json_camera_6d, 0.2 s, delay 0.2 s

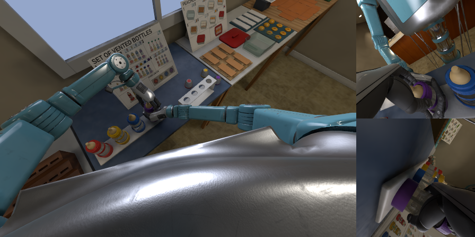R -168 -57 670, -67 -51 54, -72 63 -29, 11, tips 15 29 121, 20 60 122, 4 50 122. L -138 -62 600, 1 42 91, -89 -40 20, 44, tips 26 -14 124, 18 -74 125, 3 -70 125. Base. Camera 647, 0 -42 -91
{"right": {"position": [-0.168, -0.057, 0.670], "rotation": [0.193, 0.580, 0.792, -0.718, 0.633, -0.289], "gripper": 0.011, "thumb": [0.015, 0.029, 0.121], "index": [0.020, 0.060, 0.122], "middle": [0.004, 0.050, 0.122]}, "left": {"position": [-0.138, -0.062, 0.600], "rotation": [-0.447, 0.813, -0.373, -0.894, -0.403, 0.195], "gripper": 0.044, "thumb": [0.026, -0.014, 0.124], "index": [0.018, -0.074, 0.125], "middle": [0.003, -0.070, 0.125]}, "base": [0.000, 0.000, 0.000]}

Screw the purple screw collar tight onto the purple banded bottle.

{"right": {"position": [-0.168, -0.057, 0.670], "rotation": [0.192, 0.580, 0.792, -0.721, 0.630, -0.287], "gripper": 0.000, "thumb": [0.017, 0.056, 0.112], "index": [0.020, 0.049, 0.119], "middle": [0.005, 0.045, 0.120]}, "left": {"position": [-0.138, -0.062, 0.599], "rotation": [-0.475, 0.800, -0.368, -0.880, -0.427, 0.206], "gripper": 0.028, "thumb": [0.009, -0.050, 0.114], "index": [0.020, -0.048, 0.117], "middle": [0.004, -0.058, 0.121]}, "base": [0.000, 0.000, 0.000]}
